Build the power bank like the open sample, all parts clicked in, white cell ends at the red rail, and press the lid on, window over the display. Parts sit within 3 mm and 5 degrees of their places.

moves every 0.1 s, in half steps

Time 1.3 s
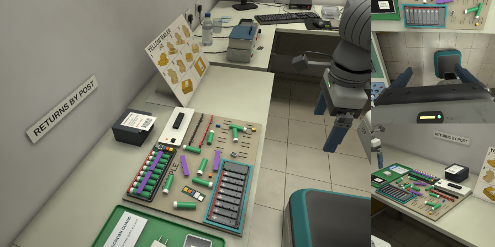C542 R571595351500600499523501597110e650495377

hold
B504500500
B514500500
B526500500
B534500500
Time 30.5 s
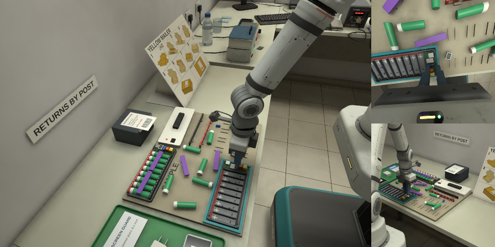C542 R534651379500600499542501591015e586515382

R483488585500566500511
R476496609500584500500
R475498619500594500500
R477500623502596499500
R476500621502594499500
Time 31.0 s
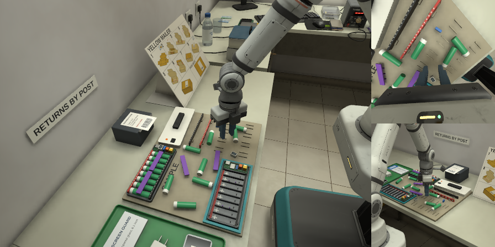C542 R528650409500600499594500534026e585517397

R477500610502588499500
R479500599503578501500
R485498572503558501500
R490498547501538502500
R495500523500518500500
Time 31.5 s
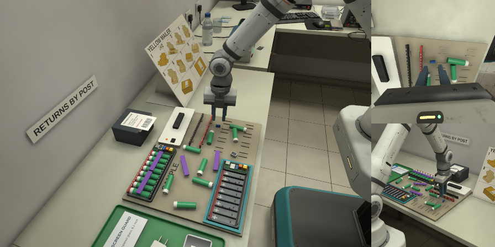C542 R524650428499600499598501480026e583521408

R497500509500506500500
hold
hold
hold
R502512499
R502524499
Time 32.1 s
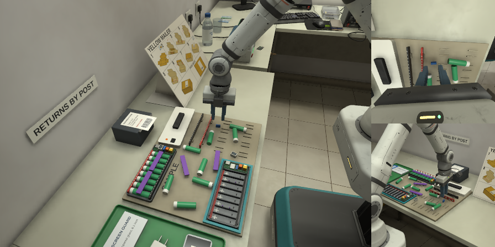C542 R524651429499600499598501480026e582521409

R500536500
R500540500
R500532500
R500518500
R500506500
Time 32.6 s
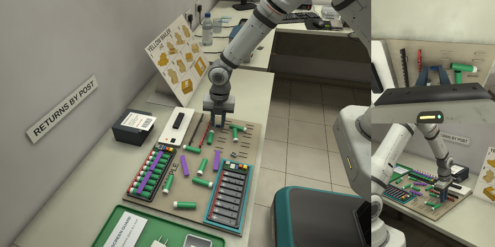C542 R524659429500600499598500480026e578526411

R500502500500500500483
hold
hold
hold
hold
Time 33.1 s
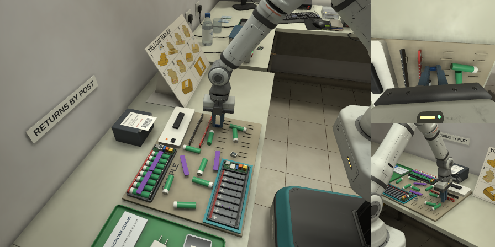C542 R524659429499600499598500480017e578526411

hold
R502498499
R502490499
R501482497500498500500
R501470491500492500500
R504460480500482500500
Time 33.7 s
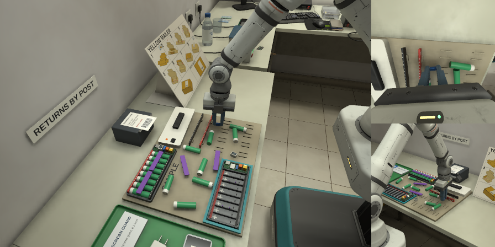C542 R524657429500600499598500481017e580524410

R511460450500460500500
R516468419500438500500
R518482398500422500500
R521492388500414500500
R522498386499412498500
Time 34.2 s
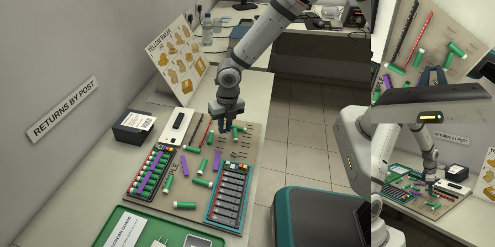C542 R528649408499600500593501537017e585517398

R522500386499412498500
R520500391498414501500
R518500400498420501500
R514502420500436500500
R511506444499454498500
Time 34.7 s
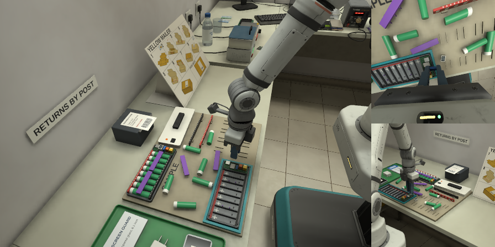C542 R533649381499600500545500589017e587514383

R507512468497474499500
R504516486498490501500
R501520496
R500520500500500500500
R499516503
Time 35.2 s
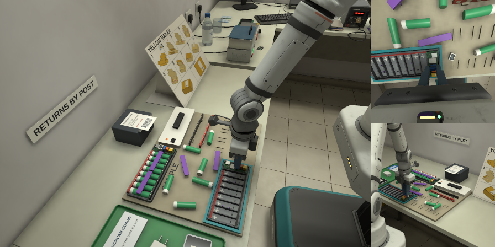C542 R534653376500600500534500594017e585517381

R498508501
R500504500
hold
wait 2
R500500500
R500504500
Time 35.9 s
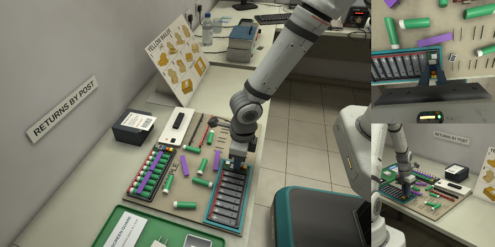C542 R533655377500600499534501594017e584517381

R500506500
R502508499
R502508499
R502512499
hold
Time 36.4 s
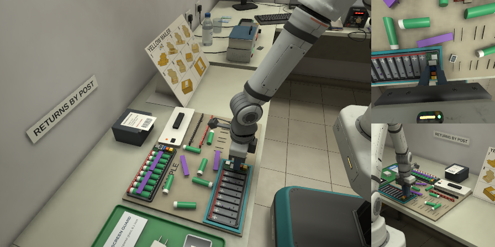C542 R533656377499600500534501594017e583518381

hold
hold
R502504499
R502500499500500500510
R502500499500500500505
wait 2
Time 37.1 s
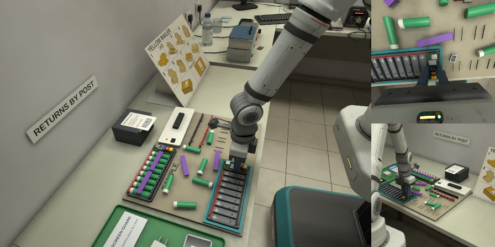C542 R534656377499600500534500594022e583518381

R500498500
R500492500
R500484500500498500500
R499476504500492500500
R499474509500480500500
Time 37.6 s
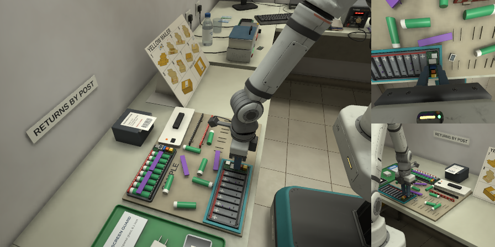C542 R534653377500600500532500595022e585516381

R498480520500452500500
R500490532500424500506
R498496540500404500500
R499498542500396500500
R498498540500400500500
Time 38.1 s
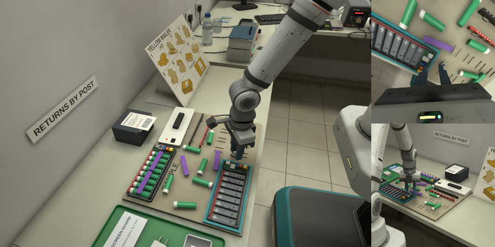C542 R533650385500600499466500594028e587515386

R499500536500410500500
R498500528500432500500
R499500517502456499500
R501500508502478499500
R501500504500492500500
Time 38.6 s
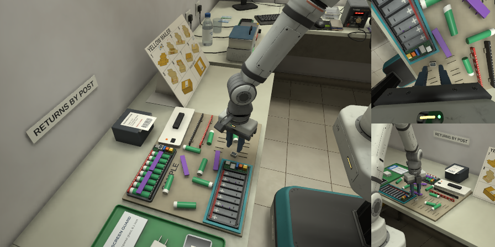C542 R533650391500600500423500563028e586515389

hold
hold
hold
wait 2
R499510498
R501524496500502500500
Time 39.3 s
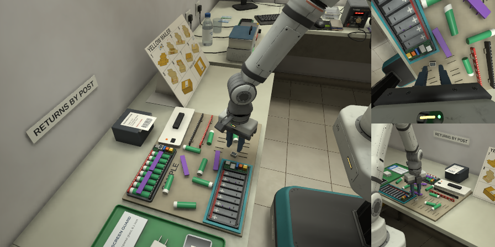C542 R533651391500600499422500563028e586515389

R501534496
R501536497500502500500
R500528500
R500518500
R500508500
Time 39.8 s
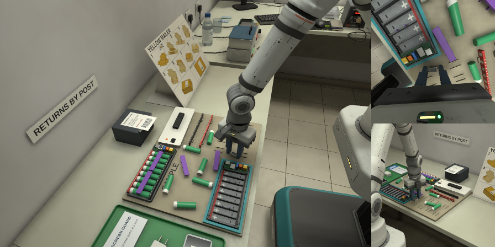C542 R533658391500600500423500564028e581519389

R500502500500500500482
hold
hold
hold
hold
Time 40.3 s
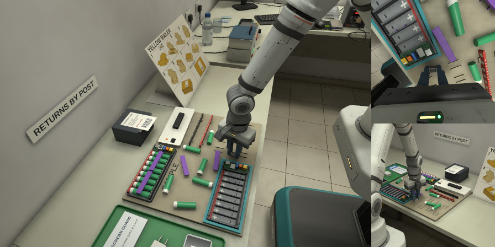C542 R533659391500600500423500564019e581520389

R500492500
R500482500
R501468497501508502500
R500460494500520500500
R497462484500544500500
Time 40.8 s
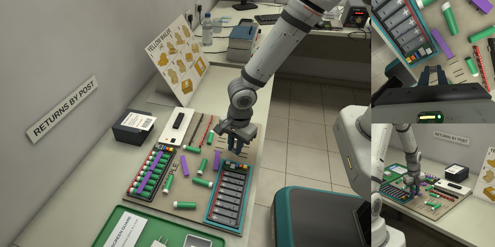C542 R533652390500600500430500571019e585516388

R492468475500568500500
R492482467500586500500
R491492465500596500500
R492500467500596500500
R492500469500590500500
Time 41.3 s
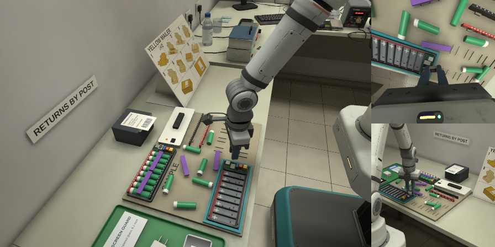C542 R531649381500600500501500600019e586515384

R494502475500572500500
R494504481498550501500
R497512490498528501500
R499518496500514500500
R501522497
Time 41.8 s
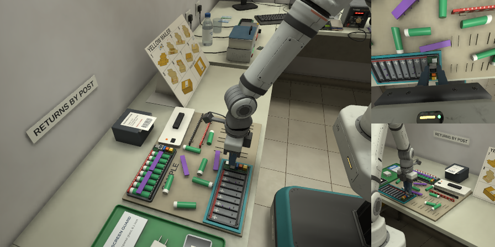C542 R530652378500600500534500594019e584517382

R500520500
R500514500
R500508500
hold
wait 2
R500502500
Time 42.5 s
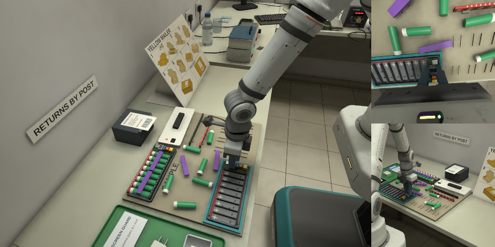C542 R530654378500600500534500594019e582519382

R500506500
R500508500
R501508502
R501510502
R500514500
